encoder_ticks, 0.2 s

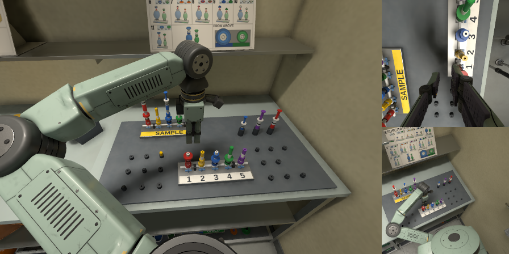R joints -65 106 68 119 65 101 24, 608 10 163, 0 0 -100, -99 -11 0, 21. Torso joints 559. Base. Camera 240 3 535, 74 3 -67, 4 -100 0
1309,3249,2821,3401,2792,3192,2325,21,559,0,0,2048

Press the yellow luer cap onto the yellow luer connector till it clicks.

1238,3241,2846,3382,2817,3186,2424,21,558,0,0,2048
